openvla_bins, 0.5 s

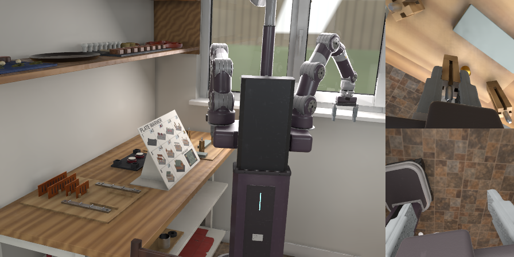R 798 -51 2123, -2 97 26, 99 5 -9, 94. L 118 32 2288, -2 96 26, -6 -27 96, 21. Base. Camera 717, 2 -97 -26

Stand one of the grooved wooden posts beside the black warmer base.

128 128 128 128 128 128 255 37 117 138 129 89 117 37 128 128 128
